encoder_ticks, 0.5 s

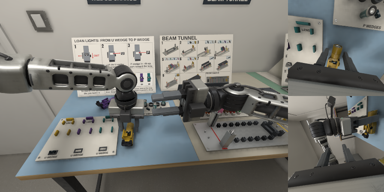R joints 68 68 -79 120 -13 37 -1, 372 -70 180, 3 100 -7, 0 -7 -100, 40. L joints 100 14 -107 92 99 -75 67, 432 13 25, 0 0 -100, -14 -99 0, 46. Torso joints 368. Base. Camera 127 -9 396, 80 -9 -59, -11 -99 0
2826,2818,1151,3411,1901,2467,2037,40,3181,2209,827,3089,3180,1194,2806,46,368,0,0,2048

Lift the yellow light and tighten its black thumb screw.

2826,2819,1151,3411,1901,2468,2037,40,3190,2206,813,3089,3188,1207,2805,12,368,0,0,2048
